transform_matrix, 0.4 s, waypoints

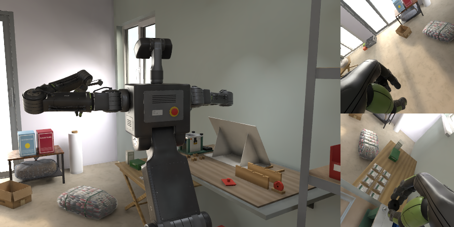R 543 -397 186, -3 1 -100, 100 9 -3, 17, tips 16 32 124, 24 65 125, 5 63 125, -10 43 56, -22 42 51. L 330 328 352, 0 1 -100, -94 -34 -1, 9, tips 15 -29 124, 15 -64 125, 7 -44 74, -10 -40 66, -22 -39 60. Base. Camera -1271 533 571, 90 -42 -14, -42 -91 0
right matrix: -0.088 0.996 -0.033 0.543 0.996 0.089 0.011 -0.397 0.013 -0.031 -0.999 0.186; gripper: 0.017; thumb: 0.016 0.032 0.124; index: 0.024 0.065 0.125; middle: 0.005 0.063 0.125; ring: -0.010 0.043 0.056; little: -0.022 0.042 0.051
left matrix: 0.335 -0.942 0.004 0.330 -0.942 -0.335 0.005 0.328 -0.004 -0.005 -1.000 0.352; gripper: 0.009; thumb: 0.015 -0.029 0.124; index: 0.015 -0.064 0.125; middle: 0.007 -0.044 0.074; ring: -0.010 -0.040 0.066; little: -0.022 -0.039 0.060
base: 0.000 0.000 0.000

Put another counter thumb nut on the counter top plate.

right matrix: -0.101 0.995 -0.018 0.539 0.995 0.101 0.023 -0.398 0.025 -0.015 -1.000 0.165; gripper: 0.002; thumb: 0.016 0.044 0.121; index: 0.023 0.059 0.124; middle: 0.005 0.057 0.123
left matrix: 0.335 -0.942 0.004 0.330 -0.942 -0.335 0.006 0.328 -0.004 -0.006 -1.000 0.353; thumb: 0.015 -0.030 0.124; little: -0.022 -0.040 0.059
